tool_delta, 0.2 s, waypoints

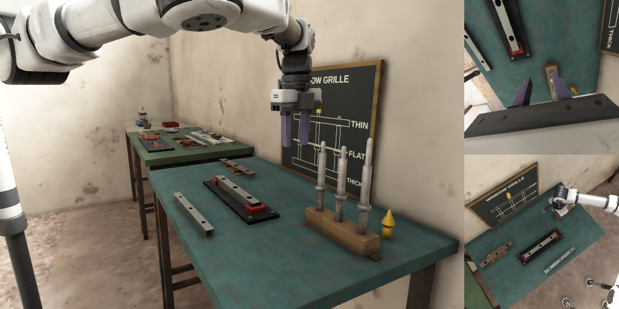R 149 125 656, 1 100 0, 91 -1 42, 40. Base. Camera 323, -1 23 97, 100 2 0

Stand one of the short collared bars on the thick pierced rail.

R458519476500499500500 B500500500
